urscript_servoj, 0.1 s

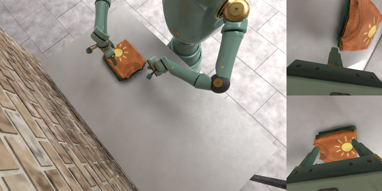R joints 79 24 -74 77 111 -116 -87, 552 -143 973, 2 0 -100, -8 -100 0, 107. L joints 71 37 -97 110 81 -53 85, 397 32 874, 7 -52 -85, -9 -85 52, 0. Torso joints 362. Base. Camera 728 443 1979, -15 -26 -95, -74 67 -6
servoj([1.3779, 0.4248, -1.2906, 1.3487, 1.9371, -2.0262, -1.5158]) # right
rq_move(6) # right
servoj([1.2402, 0.6458, -1.6917, 1.9237, 1.4183, -0.9247, 1.4920]) # left
rq_move(255) # left
set_torso([0.362])
set_base([0.000, 0.000, 0.0000])

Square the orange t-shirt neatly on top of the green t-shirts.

servoj([1.4050, 0.4684, -1.2875, 1.4152, 1.9714, -2.0571, -1.5115]) # right
servoj([1.1918, 0.6387, -1.6955, 1.8774, 1.3832, -0.8794, 1.4452]) # left
set_base([0.000, 0.000, 0.0001])
